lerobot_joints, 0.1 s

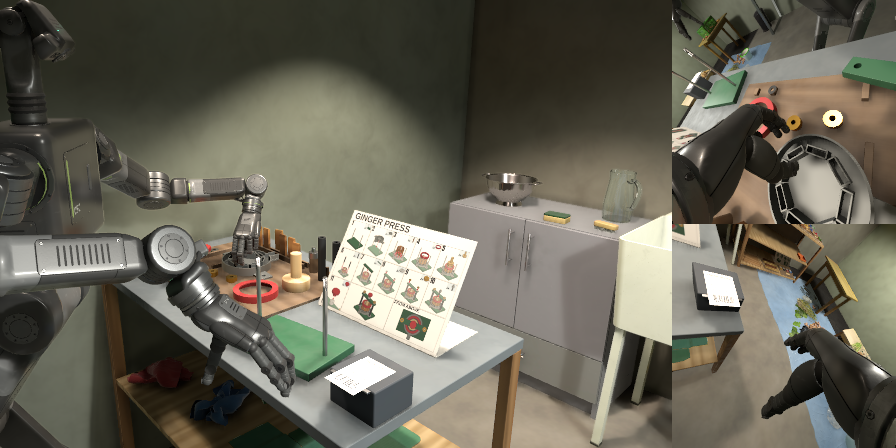R joints 69 89 -79 122 -126 56 -125, 400 -404 991, 0 0 -100, 99 -17 0, 96, tips 15 -12 123, 21 106 124, 4 106 125, -13 107 122, -28 104 102. L joints 25 56 -15 68 88 -105 -108, 358 471 867, -4 6 -100, 23 97 5, 46, tips 15 -16 124, 24 -77 125, 6 -78 125, -10 -40 66, -21 -39 59. Torso joints 360. Base. Camera 435 -1117 1434, 13 95 -28, 99 -13 1
{"right_j1.pos": 68.7, "right_j2.pos": 89.1, "right_j3.pos": -79.4, "right_j4.pos": 122.3, "right_j5.pos": -126.0, "right_j6.pos": 56.1, "right_j7.pos": -125.1, "right_grip.pos": 100, "right_thumb_x.pos": 15.0, "right_thumb_y.pos": -12.0, "right_thumb_z.pos": 123.1, "right_index_x.pos": 21.1, "right_index_y.pos": 105.6, "right_index_z.pos": 124.2, "right_middle_x.pos": 4.0, "right_middle_y.pos": 106.3, "right_middle_z.pos": 125.3, "right_ring_x.pos": -12.5, "right_ring_y.pos": 106.7, "right_ring_z.pos": 121.6, "right_little_x.pos": -28.1, "right_little_y.pos": 104.4, "right_little_z.pos": 102.2, "left_j1.pos": 25.1, "left_j2.pos": 55.6, "left_j3.pos": -15.4, "left_j4.pos": 68.0, "left_j5.pos": 87.8, "left_j6.pos": -104.8, "left_j7.pos": -107.7, "left_grip.pos": 48, "left_thumb_x.pos": 15.1, "left_thumb_y.pos": -16.2, "left_thumb_z.pos": 123.9, "left_index_x.pos": 23.8, "left_index_y.pos": -77.2, "left_index_z.pos": 125.3, "left_middle_x.pos": 5.9, "left_middle_y.pos": -77.7, "left_middle_z.pos": 124.9, "left_ring_x.pos": -10.4, "left_ring_y.pos": -40.3, "left_ring_z.pos": 66.1, "left_little_x.pos": -21.1, "left_little_y.pos": -39.3, "left_little_z.pos": 59.2, "t1.pos": 360.4, "forward.pos": 0.0, "left.pos": 0.0, "turn_left.pos": 0.0}

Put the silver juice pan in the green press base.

{"right_j1.pos": 68.7, "right_j2.pos": 89.0, "right_j3.pos": -79.4, "right_j4.pos": 122.3, "right_j5.pos": -126.1, "right_j6.pos": 56.2, "right_j7.pos": -125.0, "right_grip.pos": 100, "right_thumb_x.pos": 14.9, "right_thumb_y.pos": -12.0, "right_thumb_z.pos": 123.1, "right_index_x.pos": 21.1, "right_index_y.pos": 105.6, "right_index_z.pos": 124.3, "right_middle_x.pos": 3.9, "right_middle_y.pos": 106.3, "right_middle_z.pos": 125.3, "right_ring_x.pos": -12.6, "right_ring_y.pos": 106.7, "right_ring_z.pos": 121.6, "right_little_x.pos": -28.2, "right_little_y.pos": 104.3, "right_little_z.pos": 102.2, "left_j1.pos": 24.7, "left_j2.pos": 55.5, "left_j3.pos": -15.3, "left_j4.pos": 68.1, "left_j5.pos": 87.7, "left_j6.pos": -104.5, "left_j7.pos": -107.9, "left_grip.pos": 48, "left_thumb_x.pos": 15.2, "left_thumb_y.pos": -16.2, "left_thumb_z.pos": 123.9, "left_index_x.pos": 23.7, "left_index_y.pos": -77.1, "left_index_z.pos": 125.0, "left_middle_x.pos": 5.9, "left_middle_y.pos": -77.8, "left_middle_z.pos": 124.8, "left_ring_x.pos": -10.5, "left_ring_y.pos": -40.4, "left_ring_z.pos": 66.2, "left_little_x.pos": -21.4, "left_little_y.pos": -39.2, "left_little_z.pos": 58.9, "t1.pos": 360.4, "forward.pos": 0.1, "left.pos": -0.1, "turn_left.pos": 0.0}
